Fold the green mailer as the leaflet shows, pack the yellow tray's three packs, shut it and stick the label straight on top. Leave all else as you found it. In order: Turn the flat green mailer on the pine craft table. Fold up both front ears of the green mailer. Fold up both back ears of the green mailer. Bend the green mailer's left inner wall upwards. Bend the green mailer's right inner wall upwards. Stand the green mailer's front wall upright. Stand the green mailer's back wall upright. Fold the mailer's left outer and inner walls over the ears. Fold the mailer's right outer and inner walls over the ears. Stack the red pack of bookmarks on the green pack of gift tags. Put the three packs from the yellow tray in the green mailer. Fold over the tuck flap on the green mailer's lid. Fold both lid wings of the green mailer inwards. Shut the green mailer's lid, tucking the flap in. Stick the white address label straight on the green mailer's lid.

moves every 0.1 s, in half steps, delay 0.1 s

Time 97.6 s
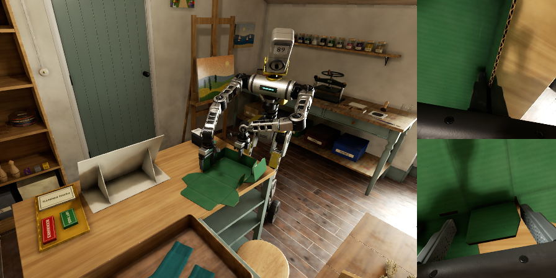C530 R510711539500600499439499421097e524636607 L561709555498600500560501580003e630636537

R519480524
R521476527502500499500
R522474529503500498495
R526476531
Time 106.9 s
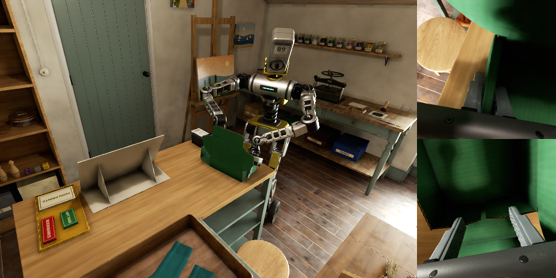C530 R526700558499600498439498421066e506630626 L565714514472586456425509566013e644635532

L507540495490496485507
L507540495492496488510
L507538495
L507536495
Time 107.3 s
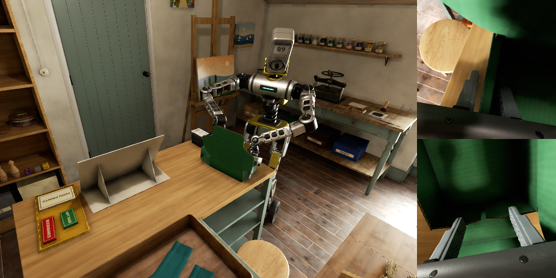C530 R526700558500600498439498421065e506630626 L565715514476586454426514565025e643636533

L504534495496496498500
R496518501 L505534494
L504534495
hold
hold
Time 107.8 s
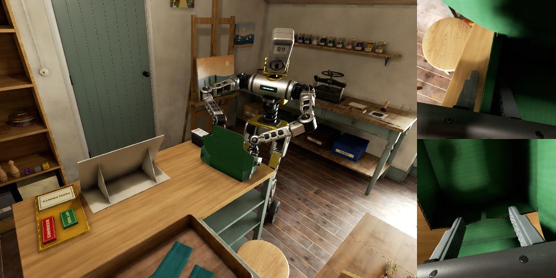C530 R526700558500600498439498421065e506630626 L566715514479586454425516565025e641635533

L504538495
L504542495
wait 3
R496506501 L497522499509498516483
R498492504503502498506e495486503 L493504505519500531500
R508464519504514492500 L497500499511500524500
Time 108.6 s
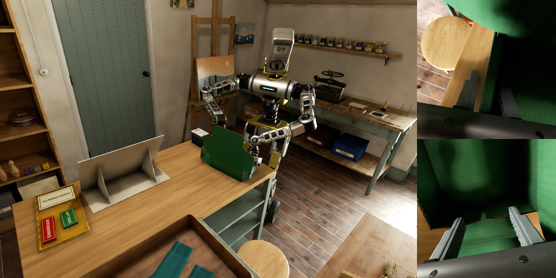C530 R526700558500600499439499421068e505629626 L565715515473588461424506565013e646636532

R518438534503528483509
R508446533503542476500
R495466521504552471509 L499504498496500505497
R490478514505556468500 L499504498498500504500
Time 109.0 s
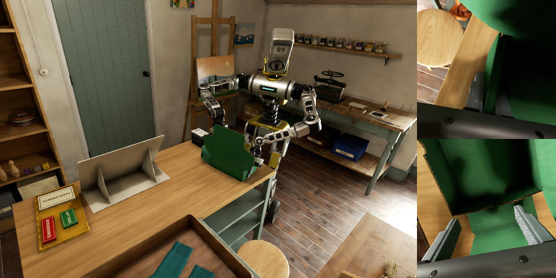C530 R528690564513599499422510438089e500626634 L565714515468587463424499565009e648636532

R489478512502556467509
R487478513502554467500
R487480513503554469506e485498549
R483488514505554468500
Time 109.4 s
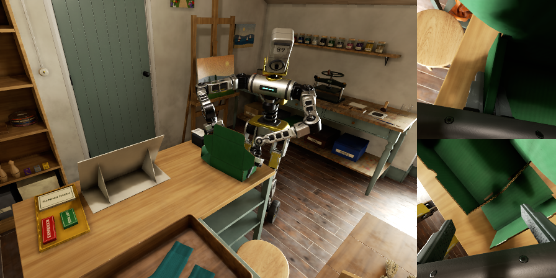C530 R526685567533594492409529470098e498627642 L565714515468587463424499565009e648636532

R479496515505554468500
R470514516503556469500
R462528516503556469500
R458538517503554469500
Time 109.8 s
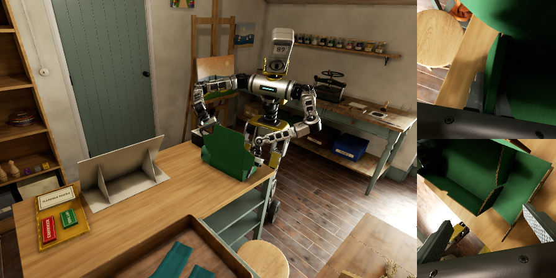C530 R521684570548585478414551509104e496629654 L565714515468587463424499565009e648636532

R459544514503552469500
R474558501502548472500
R495570486501540477500
R524572471501524487500e510534479
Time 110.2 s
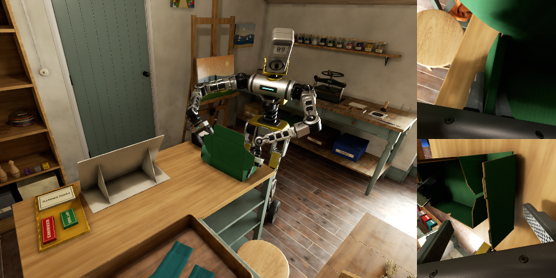C530 R513696572554572457441569542104e497637663 L565714515468587463424499565009e648636532

R540562463
R543530463
R536500471
R526476478
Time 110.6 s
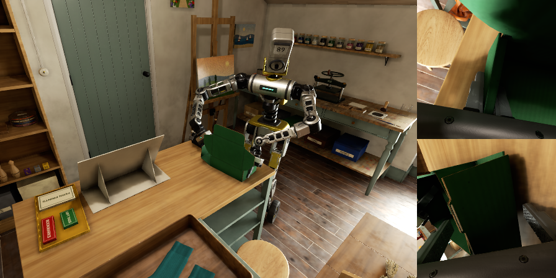C530 R521705565554571454447571546104e499641657 L565714515468587463424499565009e648636532

R521466481
R521464481
R521470481
R521476481
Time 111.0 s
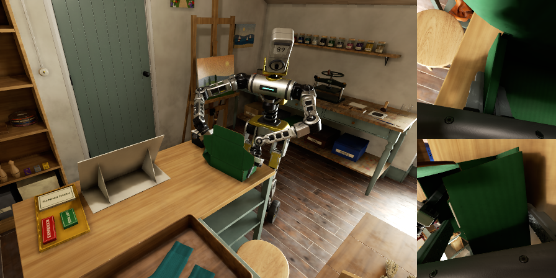C530 R525699562553571454446571546105e498639656 L565714515468587463424499565009e648636532

R523482480
R523486480
R521492481
R522496483500500500500e501492480 L497506499
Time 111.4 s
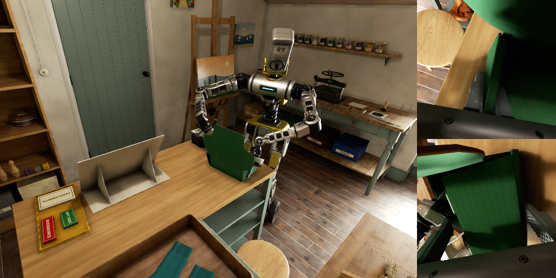C530 R530695557553571454446570546105e498638652 L565714515468587463424499565009e648636532

R519498485501500502500e500492483
R512500489
hold
hold
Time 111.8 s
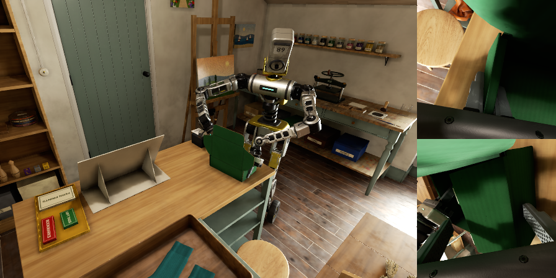C530 R533694554553572455445569547105e498637649 L565714515468587463424499565009e648636532

hold
R493502505490500490488
R488504508486500483500
R488514508495500493500
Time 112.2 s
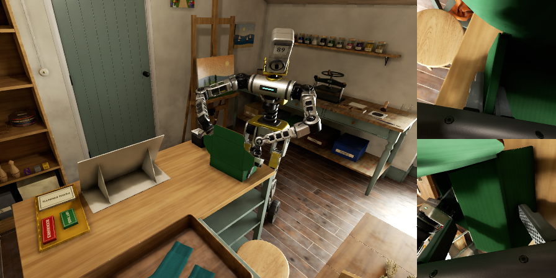C530 R532695555556567452449574544093e499638650 L565714515468587464424499565009e648636532

R493522505510502510479
R499526498516504523500
R500526493516506528496
R496526491514508531500
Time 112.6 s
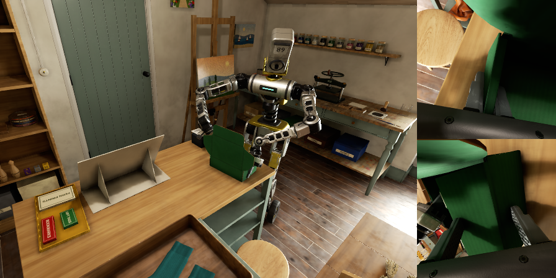C530 R531699556548575455443566549068e499638650 L565714515468587463424499565009e648636532

R492524488511510534493
R490524490509510535500e502472464
R490522490509508535496 L497504499
R490522490508508536500
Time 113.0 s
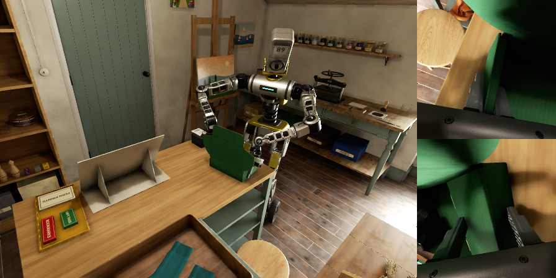C530 R529705554522589460432543559057e499631641 L565714515468588463424500565009e648636532

R489522491508508536493
R488522493508506536495
R487518492509504538494
R484518494509504538500
